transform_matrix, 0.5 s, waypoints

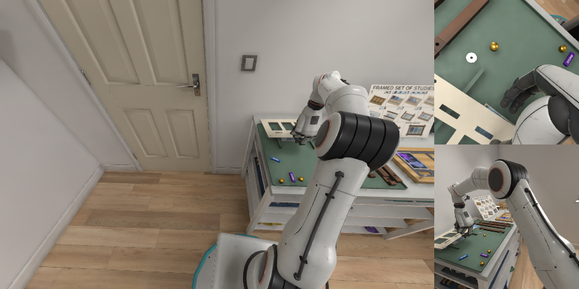R 708 -194 84, 60 9 -79, -79 -12 -61, 60, tips 22 26 176, 34 107 178, 9 107 178, -14 57 93, -31 56 85. Base. Camera 22 168 609, 70 10 -71, 15 -99 0
matrix: 0.149 -0.785 0.601 0.708 -0.989 -0.120 0.088 -0.194 0.003 -0.608 -0.794 0.084; gripper: 0.060; thumb: 0.022 0.026 0.176; index: 0.034 0.107 0.178; middle: 0.009 0.107 0.178; ring: -0.014 0.057 0.093; little: -0.031 0.056 0.085
base: 0.000 0.000 0.000

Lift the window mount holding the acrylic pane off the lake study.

matrix: 0.148 -0.785 0.601 0.713 -0.989 -0.119 0.088 -0.195 0.003 -0.607 -0.794 0.050; thumb: 0.022 0.025 0.177; middle: 0.009 0.107 0.177; little: -0.030 0.056 0.085
